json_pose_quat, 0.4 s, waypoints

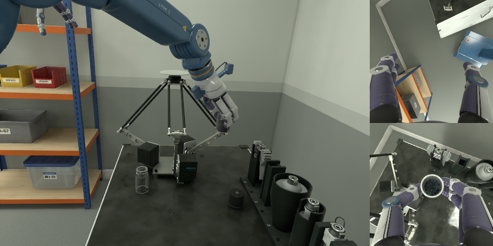R 676 -436 249, 52 -15 -84, -31 -95 -2, 32, tips 0 -24 145, 12 25 147, -12 25 147. L 548 230 463, 27 -15 -95, -91 -36 -20, 126, tips 0 75 145, 12 -74 147, -12 -74 147. Camera 110 -767 460, 73 60 -34, 65 -76 5
{"right": {"position": [0.676, -0.436, 0.249], "rotation": [0.034, 0.947, -0.152, 0.280], "gripper": 0.032, "thumb": [0.000, -0.024, 0.145], "index": [0.012, 0.025, 0.147], "middle": [-0.012, 0.025, 0.147]}, "left": {"position": [0.548, 0.230, 0.463], "rotation": [0.016, -0.809, 0.566, -0.156], "gripper": 0.126, "thumb": [0.000, 0.075, 0.145], "index": [0.012, -0.074, 0.147], "middle": [-0.012, -0.074, 0.147]}}

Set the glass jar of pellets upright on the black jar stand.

{"right": {"position": [0.660, -0.496, 0.148], "rotation": [0.068, 0.927, -0.254, 0.269], "gripper": 0.018, "thumb": [0.000, -0.009, 0.140], "index": [0.012, 0.012, 0.143], "middle": [-0.012, 0.012, 0.143]}}
